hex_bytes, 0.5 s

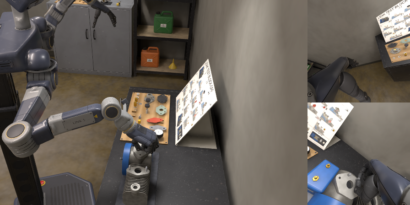R 6 753 811, 7 100 0, 99 -7 -7, 0, tips 17 36 106, 19 54 108, 7 44 67, -10 42 60, -21 40 54. L -258 528 1593, 0 100 0, -95 0 -32, 96, tips 15 12 123, 21 -106 124, 4 -106 125, -13 -107 122, -28 -104 102. Base. Camera 887, 2 55 84, 100 -4 0

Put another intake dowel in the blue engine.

801802815800800800FFF800800800800800800800800800800800800800800800800800800800800800000800800800800800800800800800800800800800800800800800800
